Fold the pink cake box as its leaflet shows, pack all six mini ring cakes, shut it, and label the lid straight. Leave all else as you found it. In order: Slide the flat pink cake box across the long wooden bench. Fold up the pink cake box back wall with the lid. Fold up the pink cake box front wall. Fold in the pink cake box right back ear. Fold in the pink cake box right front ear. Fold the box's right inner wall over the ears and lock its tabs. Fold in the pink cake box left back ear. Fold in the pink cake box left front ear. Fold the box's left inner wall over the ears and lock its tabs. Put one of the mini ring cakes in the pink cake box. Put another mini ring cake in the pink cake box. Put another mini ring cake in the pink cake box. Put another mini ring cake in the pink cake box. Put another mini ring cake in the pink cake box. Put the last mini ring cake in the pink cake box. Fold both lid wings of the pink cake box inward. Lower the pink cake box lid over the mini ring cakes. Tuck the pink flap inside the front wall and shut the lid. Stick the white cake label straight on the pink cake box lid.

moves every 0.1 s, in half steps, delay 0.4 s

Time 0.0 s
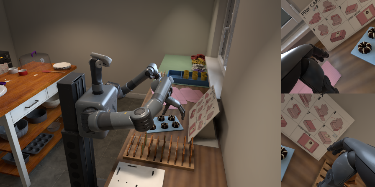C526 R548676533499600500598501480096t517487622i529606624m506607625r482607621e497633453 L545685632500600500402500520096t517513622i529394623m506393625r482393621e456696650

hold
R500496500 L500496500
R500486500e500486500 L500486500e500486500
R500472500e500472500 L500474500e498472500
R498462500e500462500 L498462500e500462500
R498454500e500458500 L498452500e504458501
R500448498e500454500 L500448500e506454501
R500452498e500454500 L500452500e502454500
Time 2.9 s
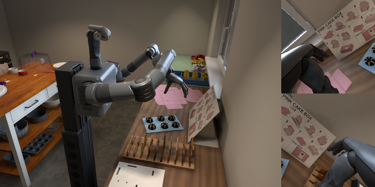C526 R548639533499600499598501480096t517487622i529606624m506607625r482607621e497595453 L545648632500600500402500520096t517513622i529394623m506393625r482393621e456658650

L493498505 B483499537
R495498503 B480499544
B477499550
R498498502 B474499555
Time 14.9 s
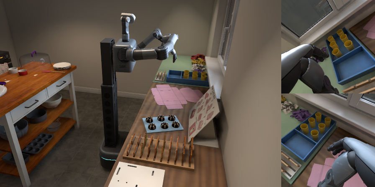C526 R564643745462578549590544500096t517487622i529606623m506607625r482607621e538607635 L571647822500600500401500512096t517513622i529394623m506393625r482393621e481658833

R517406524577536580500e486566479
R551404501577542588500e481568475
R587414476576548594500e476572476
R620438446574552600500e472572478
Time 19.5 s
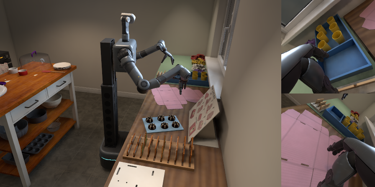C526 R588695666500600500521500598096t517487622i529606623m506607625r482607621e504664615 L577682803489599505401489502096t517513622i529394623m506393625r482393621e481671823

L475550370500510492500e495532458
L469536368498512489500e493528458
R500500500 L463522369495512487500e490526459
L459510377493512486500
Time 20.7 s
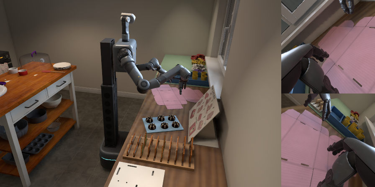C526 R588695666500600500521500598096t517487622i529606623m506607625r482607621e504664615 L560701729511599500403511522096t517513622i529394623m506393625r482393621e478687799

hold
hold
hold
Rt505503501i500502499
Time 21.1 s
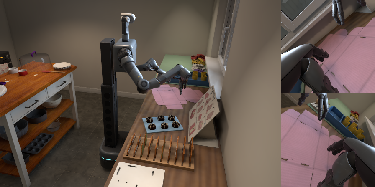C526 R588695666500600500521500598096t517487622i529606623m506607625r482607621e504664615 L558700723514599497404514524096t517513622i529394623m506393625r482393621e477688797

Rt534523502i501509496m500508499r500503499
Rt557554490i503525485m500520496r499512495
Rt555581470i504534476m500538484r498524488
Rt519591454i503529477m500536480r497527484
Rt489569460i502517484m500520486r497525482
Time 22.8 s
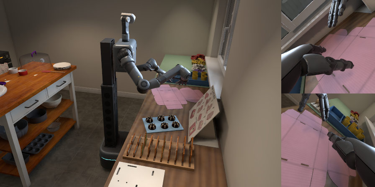C526 R588695666500600500521500598028t559603574i533640600m506654601r478644597e504664615 L558700723513599497404514524059t583437598i532365605m506361614r480371611e477688797

R507512506500496500500t499500500 L492508500500508500500
R517534514500488502500t501499500 L481520504502522502500
R526548522498484502500t502499500 L474526505505534505500t500500499
R529552525498482500500 L476528505505536507500t500500499
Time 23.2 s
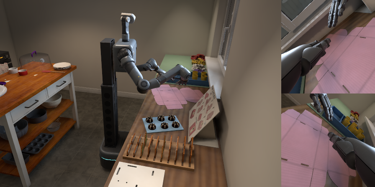C526 R588695666500600500521500598026t556604574i533640600m506654601r478644597e504664615 L558700723513599497404514524030t562399575i533358597m506348603r478356598e477688797

R528552522498482500500 L478530506505536507500t499500500e510472549
R526552522498482500500 L479528504505536505500e514470548
R526550522498484500500 L480528500505536507500
R522546521498486498500 L482528500503536507500
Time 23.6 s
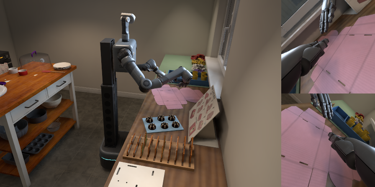C526 R593705670499600499510501600027t557603574i533640600m506654601r478644597e510664621 L553705723509600497411510544029t559397574i533357596m506347602r478356597e476684805

R517542518498490498500 L486528499503536507500
R511536515498492500500 L488528497505534507500
R508530510498494500500 L489530495505534505500
R505524505 L489530494505536505500
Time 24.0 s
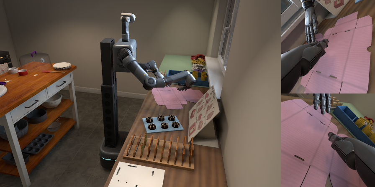C526 R599716675500600497497503600027t558603574i533640600m506654601r478644597e518663629 L548711724504600499427504568029t558397574i533357597m506347602r478356597e480678815

R501520504 L492532492503530505500
R500520502 L496534491501520504500
R500520500 L499536494502510502500
R500518498m500500499 L499534494
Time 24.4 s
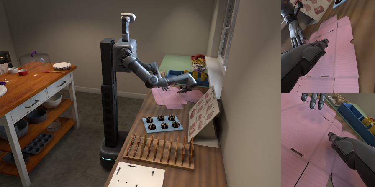C526 R601722677500600496493504600027t558603574i533640600m506654601r478644597e521662634 L546717723501600502444499583029t558397574i533357597m506347602r478356597e485675818

R499520494500500500500m500499501 L500532500
R500524490i500502497m500498503 L500532510m500503502
R500524490i500502497 L501530515m500503503
Rr500500499 L502522511m500504505
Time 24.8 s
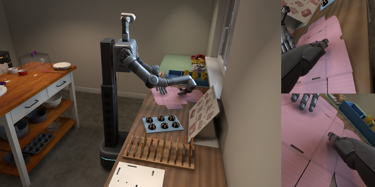C526 R601726678501600497493503600028t558603574i533641599m506655599r478644597e521663636 L545726721499600503456496590029t558397574i533357597m506347602r478356597e491674818

R500518492i500501498m500496504r500499501 Lm500504505
Ri500497502r500499501 Lm500507508
Ri500499499m500494506r500498502 Li500503503m500505507r500503504
Ri500497501m500491509r500498503 Li500503504m500506507
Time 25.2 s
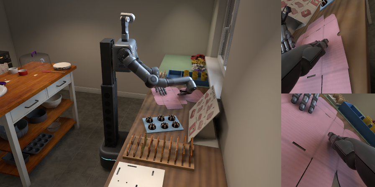C526 R601728677501600500493500600031t558603574i533644596m506657596r478646596e522663637 L545729722501600500457500590032t558397574i534355594m506342595r478354595e488673819

Ri500499499m500491510r500497503 L501514506i499504504m500507508r500504505
Rm500491510 L503516507i499504505m500509511r500503504
Ri500499498m500491511 Lm500511513r501504505
Ri500498500m500490512r500497504 L500516508i499504505m500511513r501505505
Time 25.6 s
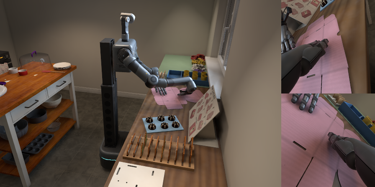C526 R601728677501600500493500600031t558603574i534644595m506657595r478646595e522663637 L545729722501600500457501590032t558397574i534355594m506342595r478354595e488673819

Ri500499500 Li499505505m500512513
Ri500499503m500488514 Lm500511512
Ri500501502r500496504 Lm500511512
Ri500500503 Li499504505
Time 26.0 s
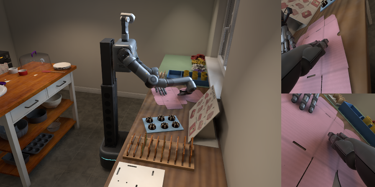C526 R601728677501600500493500600030t558603574i533643593m506657595r478645595e522663637 L545729722502600499457502590031t558397574i533356595m506343596r478355596e488673819

Rm500487514r500496504 Li499505505m500511512
R500516492m500487514 Li499504505
R500518492i500499502m500488513r500496504 Lm500512513r500504504
Ri500498502
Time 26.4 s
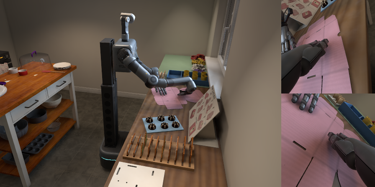C526 R601728677501600501493499600030t558603574i533644595m506656597r478645596e522663637 L545728722502600499457502590030t558397574i533357596m506344597r478356597e488673819

Ri500498503m500487514r500496505 Lm500513514
Ri500499501r501496505 Lr500503504
Ri500498502m500487514 Lm500514515
Ri499496505m500486515r500497504 Li500503503m500515515
R500518492i500499501m500485515 Lm500516516
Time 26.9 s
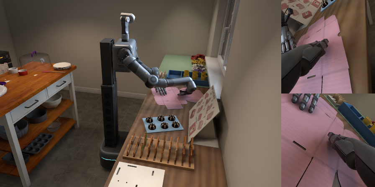C526 R601728677501600501493499600030t558603574i533644596m506656597r478644597e522663637 L545728722502600499457502590030t558397574i533358597m506344598r478357597e488673819

Rm500485516 B496500500
Rm500484516r501496504 Lm500517516r500502503 B483500500
Ri500499500m500483516r501495505 Lm500517517 B468500500
Ri500500499m500484516r501496504 L485520513i500502503m500518517r500502502 B457500500
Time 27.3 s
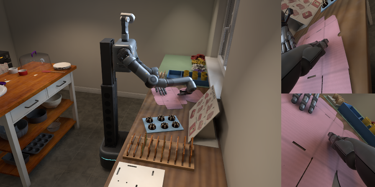C526 R601728677501600502493498600029t558603574i533642598m506655599r478643598e522663637 L545728722502600498457502590030t558397574i533358597m506345599r478356598e488673819

Ri500500498m500483516r500498502 Lm500518518r501506506 B456500500
Ri500501497 Li500502502m500519517r501506506 B463500500
Ri500501496 Lm500518516r500501500 B479500499
Li500501501r500499497
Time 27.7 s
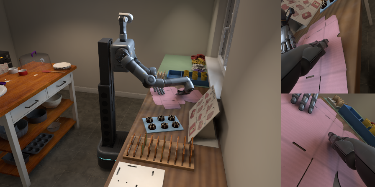C526 R591727679501600503494497600027t558603574i533641599m506653601r478642600e510663638 L535728724502600498456503590029t558397574i533358598m506345599r478356598e475673821

Ri500501497m500486513r500500499 Li500500499r500498496
Rr500501499 Li500498498r500497495
Ri500500502r500502498 Li500497497r500497494
Ri500499502r500502498
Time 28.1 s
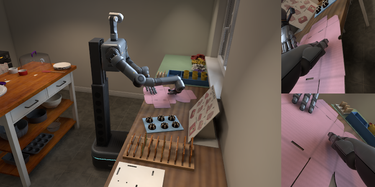C526 R578727680502600502494498600027t558603574i533641598m506652602r478641601e499663639 L522728725503600498456504590027t558397574i533360600m506349603r479360602e465673822

Ri500500501r500502498 Lm500515513r500498495
Ri500501499 Lm500514513r500498498
hold
hold
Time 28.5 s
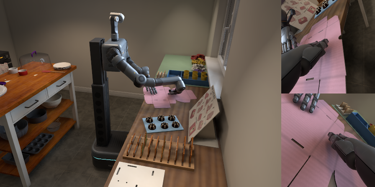C526 R579727679502600502493498600028t558603574i533642597m506653601r478643598e499663639 L523728725504600497456504590028t558397574i533357597m506349603r478358599e465673823

R490506481500512500500 L513502499500512500500m500514513
R471506463500524500500m500484515 L520502500500524500500m500513513
R462508451493530503500 L520506502507528506500m500511510
R456508449491530502500 L515508505509530506500m500509508
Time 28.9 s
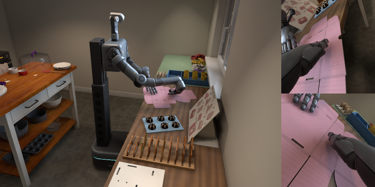C526 R579727680502600502493498600028t558603574i533643596m506653601r478645597e499663639 L523728725503600497457504590028t558397574i533357597m506348602r478356597e465673823

R456510449493530503500 L515510505509530504500m500508507
R456510449493530503500m500489510 L516510503509530504500m500507506
R456510449493530503500m500490509 L513510505507530506500m500506505
R459510454495526503500 L513510505507528504500m500506505
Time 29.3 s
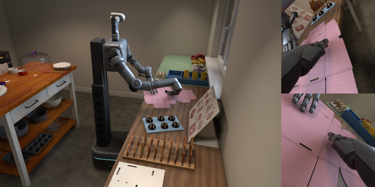C526 R572727672503600505513495599026t558603574i533643596m506649606r478645597e485670628 L527727725504600493475508597026t558397574i533357597m506354609r478356597e475666826

R474510470495516503500m500490509 L507510504507518504500m500505504
Lm500505504
Rm500491508 Lm500504504
Lm500503502
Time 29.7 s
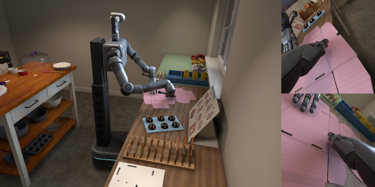C526 R563727663504600504533495594027t558603574i533643596m506650605r478645597e470673620 L531727726503600493496507600026t558397574i533357597m506352607r478356597e485661826

Rm500492507 L498504500m500502502
Rm500493506 L496490491m500502502
Rm500494506 L496472483m500501501
Rm500495505 L497446485504496499500m500498498
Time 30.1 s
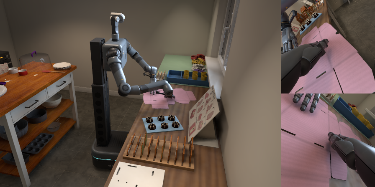C526 R562727662504600504535495593026t558603574i533643596m506650605r478645597e468673619 L531727726502600493499507600027t558397574i533357597m506351605r478356597e487661826

L497428495500488498500m500496495
Rm500495505 L490444498498478500500m500496496
L485470495498470500500m500497497
Rm500495505 L484484490496466499500
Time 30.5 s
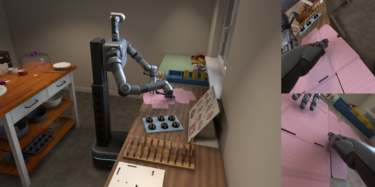C526 R562727661504600504535495593027t558603574i533643596m506651604r478645597e468673619 L530721724502600496498505600027t558397574i533357597m506352606r478356597e488660826

L486490489497466497500
Rm500496504 L486494489497466497500
L484494490497466497500
L484494490497466497500
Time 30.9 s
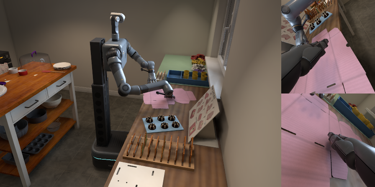C526 R562727661504600503535496593027t558603574i533643596m506651603r478645597e468673619 L528712723503600494480506598029t558397574i533357597m506347602r478356597e484660828

R498506498m500496504 L486494489497466497500
L486496489497466497500
L486496491497466497500
L486494491497466497500
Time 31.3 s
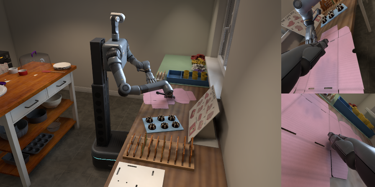C526 R562727661503600503535496593028t558603574i533643596m506652602r478645597e468673619 L524710720507599492452510587029t558397574i533357597m506347601r478356597e469670824

L486494491497466497500
L486494489497466497500
L486494489497466497500
L486494491497466497500
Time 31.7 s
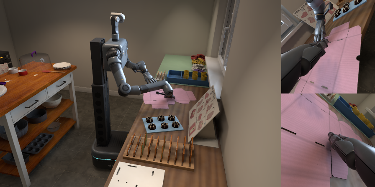C526 R562727661503600503535496593028t558603574i533643596m506652602r478645597e468673619 L521709718511599492431513571029t558397574i533357597m506347601r478356597e456678817

Rm500496505 L486494491496468499500
L491498494498480500500
L498500498
Rm500496504
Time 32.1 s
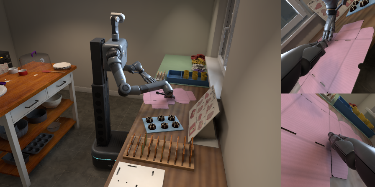C526 R562727661503600503536496593028t558603574i533643596m506652602r478645597e468673619 L518708716514599492417516553029t558397574i533357597m506347601r478356597e447683809

hold
hold
hold
Lt503501501i500502502
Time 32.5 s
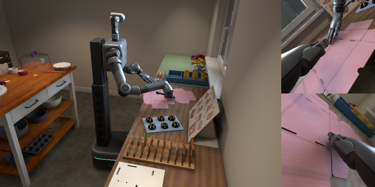C526 R562727661503600503536496593028t558603574i533643596m506653602r478645597e468673619 L516707715515599492411517542029t558397574i533357597m506347601r478356597e440685803

Lt519519511i499509510m500506506r500502503
Lt521547529i497522519m500517514r501509510
Lt501576544i496531522m500530519r502521517
Lt458592541i497524516m500537517r503526518
Lt441576523i498515508m500526510r503527514
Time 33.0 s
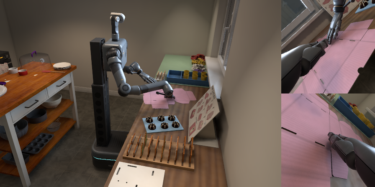C526 R562727661503600503536496593028t558603574i533643596m506653601r478645597e468673619 L516707715515599493411517542030t563400576i533360600m506348602r478356597e441685803

Lt456544506m500516504r502518508
Lt480521497m500507501
Lt490508497
hold
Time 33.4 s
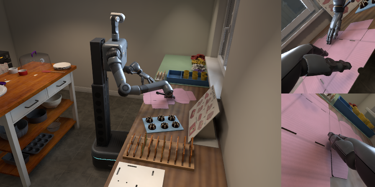C526 R562727661503600503536496593028t558603574i533643596m506653601r478645597e468673619 L516707715515599493411517543088t543492625i529391622m506386624r481383617e441685803

L500504500498498498500t494495501i499509502m500505500r500505500
L492514500496492489500t498488502i499514502m500510500r501510500
L484522501494486482500t499485502i499515501m500512500r501512500
Rm500497505 L478524499492484480500i499511500m500512500r501512500
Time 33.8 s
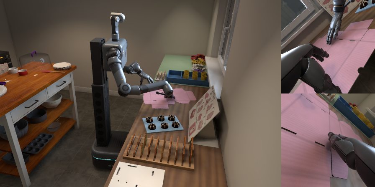C526 R562727661503600503536496593028t558603574i533643596m506653601r478645597e468673619 L516707715515599493411517543096t519513622i529393623m506392625r482392621e441685803

L478524499492484480500i499510499m500512500r501513500
L480526500492484480500i500504500m500512500r501512500
L482524498494486482500t500498498i500505500m500505500r500505500
Rm500495505 L490514498496492491500t500494499m500505500r500504500
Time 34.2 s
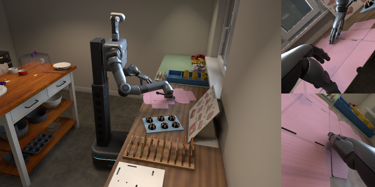C526 R562727661503600503536496593028t558603574i533643596m506653601r478645597e468673619 L514711715527596491410529534076t517499625i528410625m506405625r483405621e431682804

Rm500495506 Lt500497500i500505500m500502500
Rm500495505 Lt500501500i500501500m500501500r500501500
Rm500496504 Lt500498500m500501500r500501500
Rm500497503 Lt500489500i500505500m500503500
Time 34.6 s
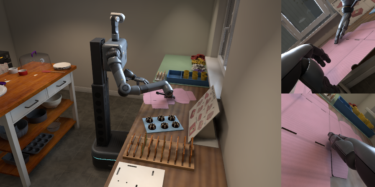C526 R562727661503600503536496593028t558603574i533643596m506653602r478645597e468673619 L510715715539591490412541524063t517494624i527416625m506414625r484415621e424679803

Lt500501500i500499500m500501500
R500498508m500498501 L503502495500494500500t500499500
R506484520495496505500m500499501 L505506487500484500500
R518480531493484505500m500500499 L504510482500480500500
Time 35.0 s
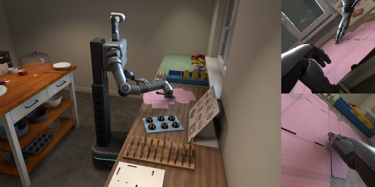C526 R562727661504600503536495593027t558603574i533643596m506651604r478645597e468673619 L510715715539591489412541524057t517491624i527418625m506417625r484417621e424679803

R535486538493472505500m500502496 L504508482500478500500
R544490544493468505500m500504494 L504508482500478500500
R545490547493466503500m500505494 L504510482500478500500
R535502538496474501500m500505494 L503506488500486500500
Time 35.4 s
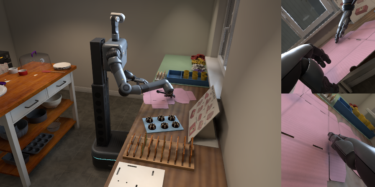C526 R563724665502600501531498595025t558603574i533643596m506648608r478645597e472672620 L511716713540591493410541515057t517490624i527417625m506417625r484417621e423681797

R519518525498486502500
R505528505
R500530490m500503496 L500500500
R497528487
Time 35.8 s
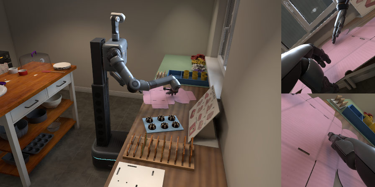C526 R572723674500600497507503600026t558603574i533643596m506649606r478645597e489667628 L511718710541591499409541502056t517490624i527417625m506417625r484417621e422683787

R497520493496500501500m500496504
R499516496m500496504r500501499
Ri500499501m500495505
Rm500494505r500501499
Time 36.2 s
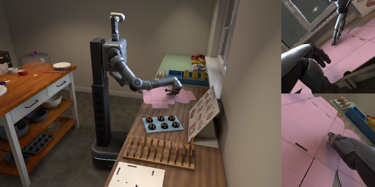C526 R573727674501600499505501600030t558603574i533643596m506656598r478645597e490667631 L511718709541591499409541502056t517490624i527417625m506417625r484417621e422683786

Rr500498501
Rm500494504
Ri500498502m500493506r500498502 L502502498
Rm500493508 L502502498
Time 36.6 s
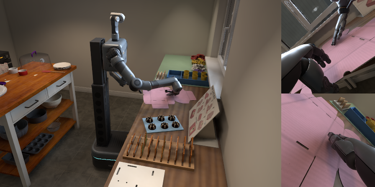C526 R573728674501600500505500600030t558603574i533643596m506657597r478646595e490668631 L511718709541591499409541502056t517490624i527417625m506417625r484417621e422683786

Ri500498503
Rm500493509 L502500500
Rm500492510r500498503
Rm500492510
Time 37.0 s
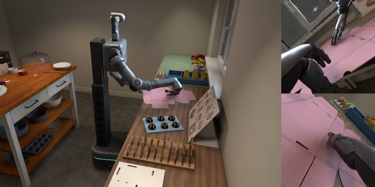C526 R573728674501600500505500600030t558603574i533643595m506656595r478645595e490668631 L511718709541591499409541502056t517490624i527417625m506417625r484417621e422684786

R497514495m500491510
R497516495i500498502m500491511r500499501
hold
R497518495m500490512r500499501
Rr500499500
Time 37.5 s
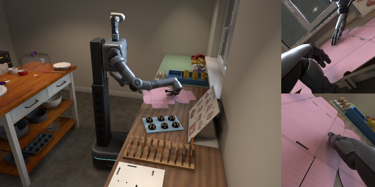C526 R573728674501600500505500600030t558603574i533643596m506656597r478645597e490668631 L511718709541591499409541502056t517490624i527417625m506417625r484417621e422683786

Rm500491511r500499501
Rm500490511r500498502
Ri500498503m500488513r500497503
L506508499500502500500
Rm500487514 L515528499500512500500
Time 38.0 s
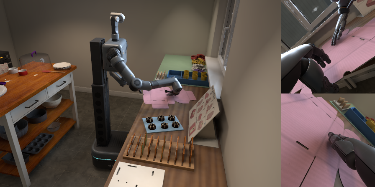C526 R573728674501600501505499600030t558603574i533643596m506656597r478645596e490668631 L511718709541591499409541502056t517490624i527417625m506417625r484417621e422683786

Ri500499501m500486514 L525536499500522500500
Ri500498502m500486515r500497503 L533514497500524500500
R497520493i500499501m500485515 L536482496500520502500
R497520493i500499500 L525450497e515504505
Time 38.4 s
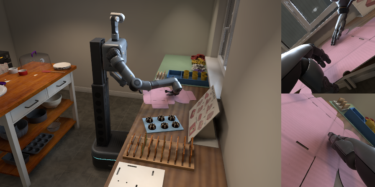C526 R573728674501600501505499600029t558603574i533643597m506656598r478643597e490668631 L512721709541591498409541505057t517490624i527417625m506417625r484417621e424684788

L517430498500504500500
Ri500500499m500485514 L521426498t500495500
Ri500500498m500485514 L527426500t500494500
Ri500500498m500485514r500499501 L531428499
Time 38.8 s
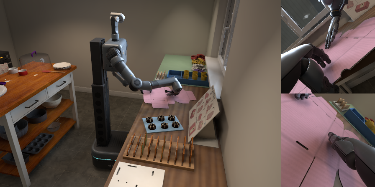C526 R573727674502600502505498600028t558603574i533641599m506654600r478642599e490668631 L518718709540592492410540518060t517494624i527417625m506417625r484417621e429685792

Ri500501497r500500501 L537432498t500493500
Ri500502496m500485514 L543434499t500493500e545520473
Ri500502495r500501500 L547436500t500493500e577524486
R498520491i500503494r500502498 L553442499t500493500e596522492
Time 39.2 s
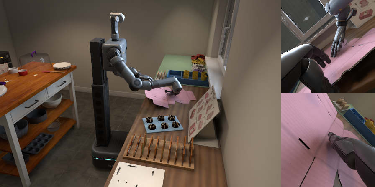C526 R573727675502600502505498600027t558603574i533641599m506653601r478641599e490668631 L522702709540591492411541518060t517493624i527417625m506417625r484417621e430687788

R498520491i500503493m500485515 L558446498e591516485
Ri500501495m500484515r500502498 L560450497e595510486
Ri500501497r500501499 L560454497e603502496
Ri500499502m500483517 L560460499e593496496
